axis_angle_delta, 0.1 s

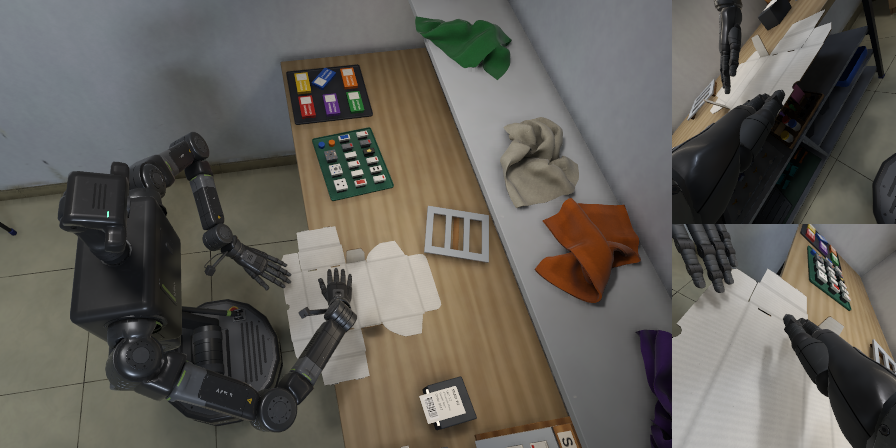R 480 -27 838, 1 1 -100, 16 99 1, 29, tips 55 104 74, 27 144 97, 4 151 106, -17 145 97, -40 123 85. L 254 109 805, 12 -6 -99, -85 52 -13, 29, tips 56 -104 74, 27 -143 97, 4 -153 102, -18 -145 97, -40 -123 85. Base. Camera 363 -472 2234, 11 46 -88, 98 -17 3

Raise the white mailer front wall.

right position: 1.5 0.8 0.8; rotation: 0.06 -0.02 1.00 8.4; gripper: 2.8; thumb: 0.0 0.0 0.0; index: 0.0 0.0 0.0; middle: 0.0 0.3 -0.4; little: 0.0 0.0 -0.1
left position: -3.0 -1.7 -1.2; rotation: -0.37 -0.55 0.75 6.6; gripper: 2.9; thumb: -0.1 0.0 0.0; middle: 0.0 0.0 0.0; ring: 0.0 0.1 -0.1; little: 0.0 0.0 0.0
base: 0.0 0.0 0.0
